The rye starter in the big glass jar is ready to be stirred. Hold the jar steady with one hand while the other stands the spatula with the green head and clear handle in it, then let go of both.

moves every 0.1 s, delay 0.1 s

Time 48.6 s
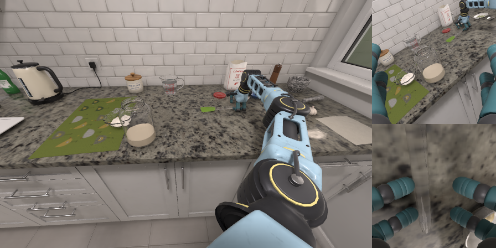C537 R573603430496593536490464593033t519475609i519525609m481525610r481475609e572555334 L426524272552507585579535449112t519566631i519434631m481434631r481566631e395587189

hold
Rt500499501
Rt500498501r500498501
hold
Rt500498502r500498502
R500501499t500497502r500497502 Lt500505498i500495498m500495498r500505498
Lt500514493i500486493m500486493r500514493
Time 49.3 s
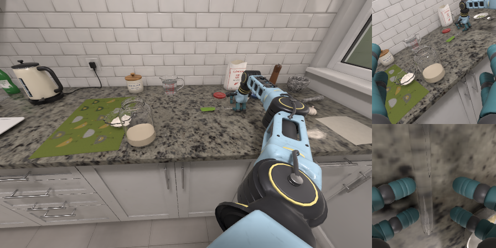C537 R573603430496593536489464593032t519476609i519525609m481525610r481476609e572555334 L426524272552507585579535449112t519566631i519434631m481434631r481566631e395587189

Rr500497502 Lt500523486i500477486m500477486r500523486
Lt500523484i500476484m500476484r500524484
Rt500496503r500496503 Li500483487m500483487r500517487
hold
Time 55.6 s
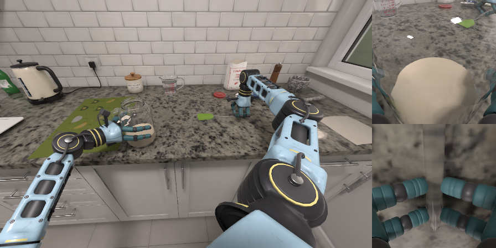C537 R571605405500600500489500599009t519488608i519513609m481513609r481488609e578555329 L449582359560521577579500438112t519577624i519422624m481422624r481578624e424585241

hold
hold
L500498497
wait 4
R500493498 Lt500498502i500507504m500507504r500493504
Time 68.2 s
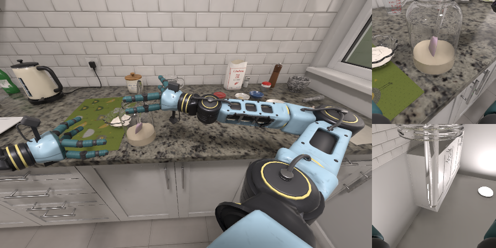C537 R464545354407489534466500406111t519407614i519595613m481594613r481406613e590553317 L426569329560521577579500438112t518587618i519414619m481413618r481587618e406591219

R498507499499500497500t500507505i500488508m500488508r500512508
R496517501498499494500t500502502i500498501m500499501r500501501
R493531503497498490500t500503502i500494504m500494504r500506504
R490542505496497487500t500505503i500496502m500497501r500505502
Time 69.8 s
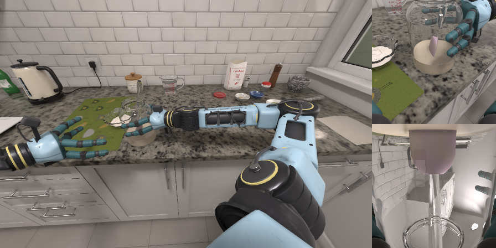C537 R451576359406521529471500404111t519424625i519575626m481575625r481424625e577554330 L426569329560521577579500438112t518587618i519414619m481413618r481587618e406591219

Ri500503498
hold
Rt500503503i500496503m500496503r500504503
Rm500496503r500504503
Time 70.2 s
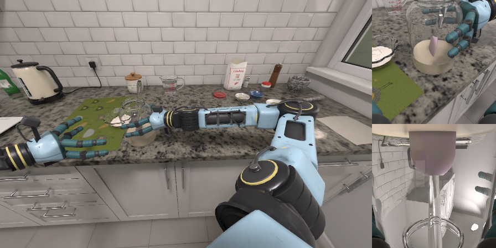C537 R451576359406521529471500404111t519423624i519577624m481577624r481423624e577555330 L426569329560521577579500438112t518587618i519414619m481413618r481587618e406591219

Rt500504503i500496503
R500499498t500507504i500495503m500495503r500498499
Rt500507504i500495503m500501500
Rt500504502i500495503m500501500
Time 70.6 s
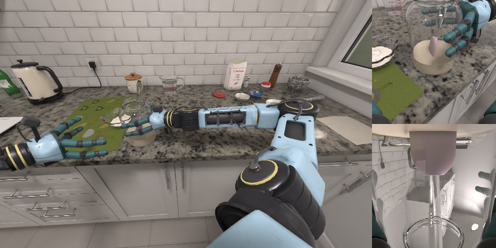C537 R451576359406521529471500404111t519428628i519572628m481574627r481423625e577555330 L426569329560521577579500438112t518587618i519414619m481413618r481587618e406591219

Rt500502501i500499500m500498501r500503501
Rt500514505i500480506m500477508r500521508
Rt500528507i500459507m500456509r500541510
Rt500539506i500443503m500442505r500555506
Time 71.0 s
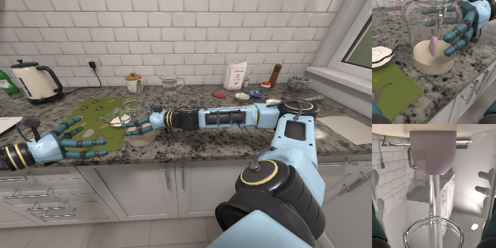C537 R451576359406521529471500404111t519431629i519568629m481571628r481429627e577555330 L426569329560521577579500438112t518587618i519414619m481413618r481587618e406591219

Rt500538506i500445503r500552506
Rm500444504r500550505
hold
hold
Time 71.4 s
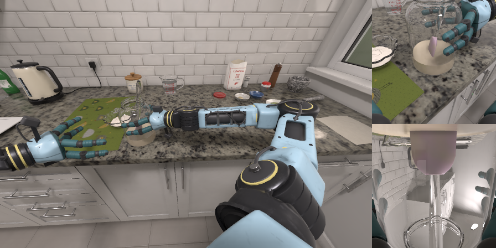C537 R451576359406521529471500404111t519433629i519567630m481570628r481431628e577555330 L426569329560521577579500438112t518587618i519414619m481413618r481587618e406591219

R500490499
R501481501500501500500
R508473509500504500500
R519471518500507500500
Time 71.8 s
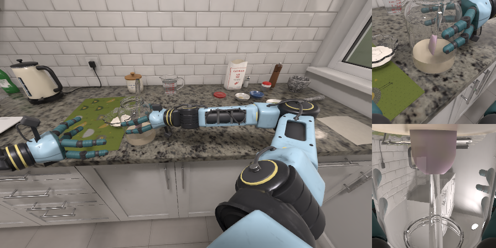C537 R451573360407521530470500405111t519433629i519567630m481570628r481431628e578553329 L426569329560521577579500438112t518587618i519414619m481413618r481587618e407591219

R533474531500512500500
R542481542501515501500
R547488551501518501500
R549493555501519500500
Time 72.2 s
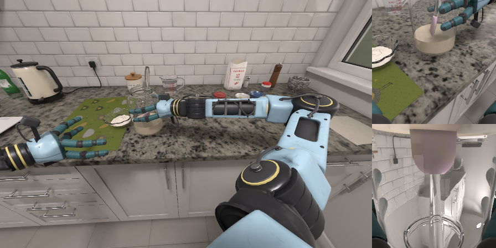C537 R462567372412521542457500410111t519433629i519567630m481570628r481431628e583547324 L426569329560521577579500438112t518587618i519414619m481413618r481587618e406591219

R550495556500520500500
R551496556500520500500i500445502r500548505
R551497556501521500500
R551498556501521500500
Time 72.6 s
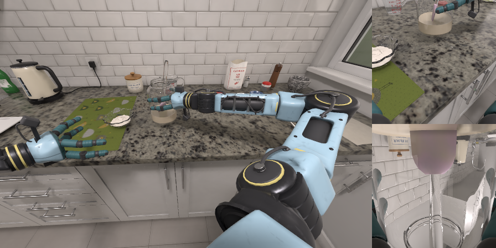C537 R477567390422521559440500420111t519433629i519567630m481570628r481431628e586544320 L426569329560521577579500438112t518587618i519414619m481413618r481587618e406591219

R550500556501521500500
R549501554500520500500
R544504548500518500500
R536508539500515500500
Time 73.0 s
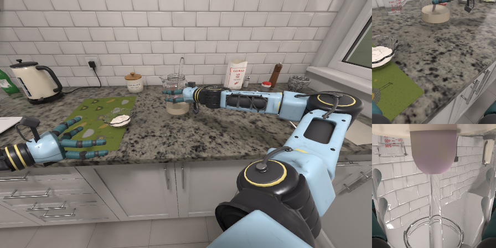C537 R492568408436521574425500434111t519433629i519567630m481570628r481431628e586545319 L426569329560521577579500438112t518587618i519414619m481413618r481587618e406591218

R524514524501510500500
R513517512
R505518503
R501515499
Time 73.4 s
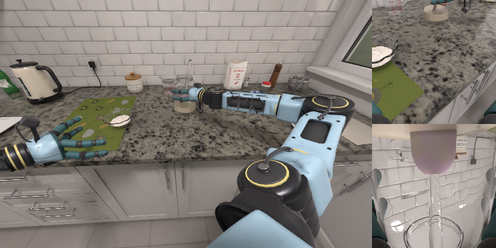C537 R498574415442521579419500441111t519433629i519567630m481570628r481431628e586548320 L426569329560521577579500438112t518587618i519414619m481413618r481587618e406591218

R500509497t499537506m501444504r501547506
hold
hold
hold
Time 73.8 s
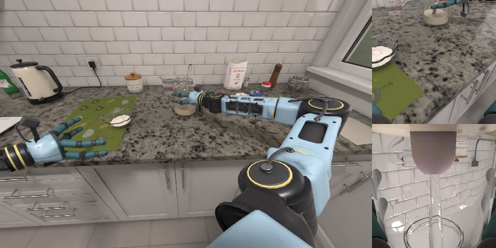C537 R498576415442520579419500441111t519433629i519567630m481570628r481431628e586549321 L426569329560521577579500438112t518587618i519414619m481413618r481587618e406591219

hold
hold
hold
hold
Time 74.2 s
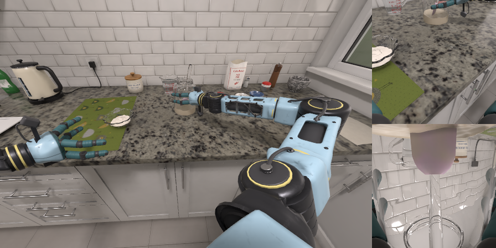C537 R498576415442520579419500441111t519433629i519567630m481570628r481431628e586549321 L426569329560521577579500438112t518587618i519414619m481413618r481587618e406591219

Rt500535506i501448503m501446505r501544506
R501501498t500517505i500475506m500474507r500521506
R501501497t500499500i500501500m500501500r500499500
Rt500498500i500502500m500502499r500498500
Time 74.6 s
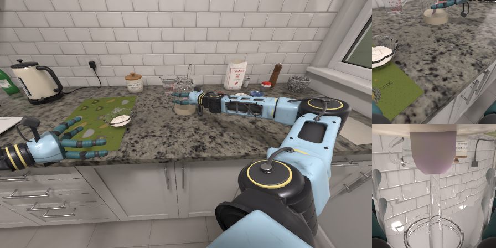C537 R498576415442520579419500441111t519431629i519568629m481571628r481429627e586549322 L426569329560521577579500438112t518587618i519414619m481413618r481587618e406591219

Rt500496499i500504499m500504497r500496500
Rt500490494i500510494m500512492r500490494
R501499497t500480486i500521486m500523484r500481487
R506498491t500484489i500516489m500519487r500484489
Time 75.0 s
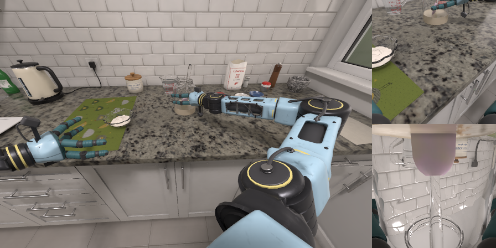C537 R498577415442521579419500441111t519420623i519578624m481583621r481419622e586549322 L426569329560521577579500438112t518587618i519414619m481413618r481587618e406591219

R512497482t500492494i500509493m500509494r500492494
R520495472t500499500i500502499m500498502r500499500
R525492464500500500500m500495503r500501501
R531486456
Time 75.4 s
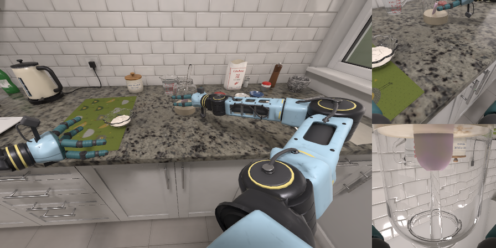C537 R503576409443520579419500441111t519413618i519587618m481590617r481412618e590546315 L426569329560521577579500438112t518587618i519414619m481413618r481587618e406591219

R535480450
R537474447t500501500i500499500
R536472447r500501500
R531475455
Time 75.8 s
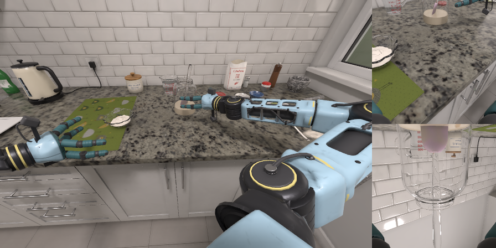C537 R513569394443521580419500442111t519413619i519587619m481585619r481413618e598540298 L426569329560521577579500438112t518587618i519414619m481413618r481587618e406591219

R524480465
R514487477
R507493488
hold
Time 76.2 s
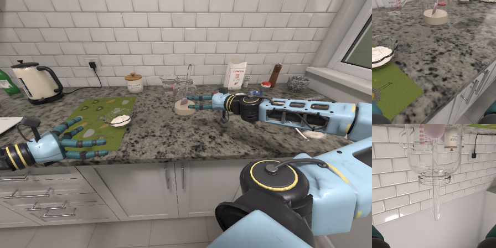C537 R519564386443521579419500442111t519414619i519586619m481585619r481414619e600536286 L426569330560521577579500438112t518587618i519414619m481413618r481587618e406591220

hold
hold
hold
hold
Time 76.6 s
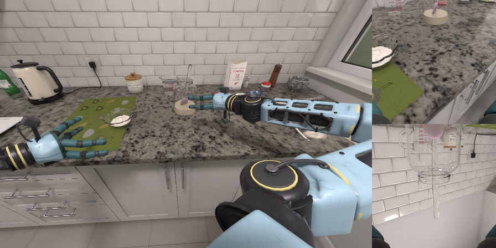C537 R519564385443521579419500441111t519414619i519586619m481585619r481414619e600536285 L426569329560521577579500438112t518587618i519414619m481413618r481587618e406591220

hold
hold
hold
hold
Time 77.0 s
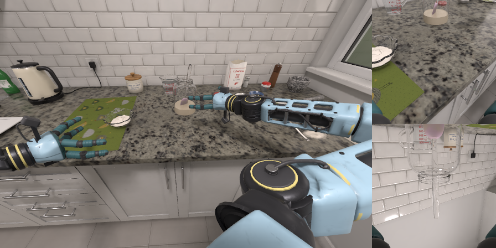C537 R519564385443521579419500441111t519414619i519586619m481585619r481414619e600536285 L426569329560521577579500438112t518587618i519414619m481413618r481587618e406591220

hold
hold
hold
hold
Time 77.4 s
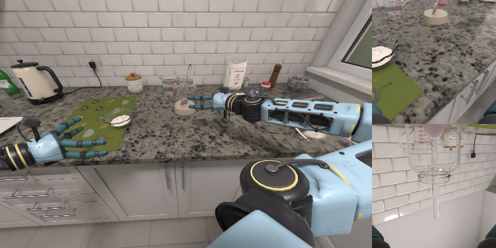C537 R519564385443521579419500441111t519414619i519586619m481585619r481414619e600536285 L426569329560521577579500438112t518587618i519414619m481413618r481587618e406591220

hold
hold
hold
hold
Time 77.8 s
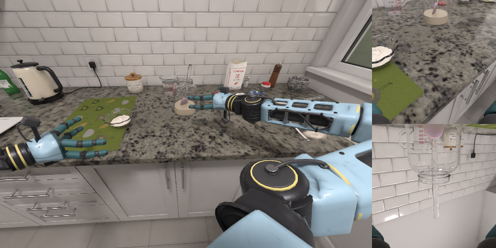C537 R519564385443521579419500441111t519414619i519586619m481585619r481414619e600536285 L426569329560521577579500438112t518587618i519414619m481413618r481587618e406591220

done
